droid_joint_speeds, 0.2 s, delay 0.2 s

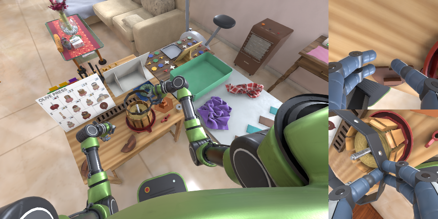R joints 1 11 97 60 -82 114, 586 -83 1048, 15 39 -91, -29 -86 -42, 0, tips 0 -7 145, 12 7 146, -12 7 146. L joints 8 -5 102 33 -71 114, 498 233 917, 12 8 -99, 62 -78 1, 21, tips 0 20 146, 12 -18 146, -12 -19 147. Torso joints 767. Base. Camera 100 -18 1757, 49 -14 -86, -28 -96 0

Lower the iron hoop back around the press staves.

[0.00, -0.02, -0.33, 0.06, 0.16, -0.32, 1.00, 0.000, 0.000, 0.000, 0.000, 0.000, 0.000, 0.000, 0.000, 0.000, 0.01, -0.01, 0.01, 0.02, 0.02, -0.03, 0.83, 0.000, 0.000, 0.000, 0.000, 0.000, 0.000, 0.000, 0.000, 0.000, 0.000, 0.000, 0.000, 0.00]
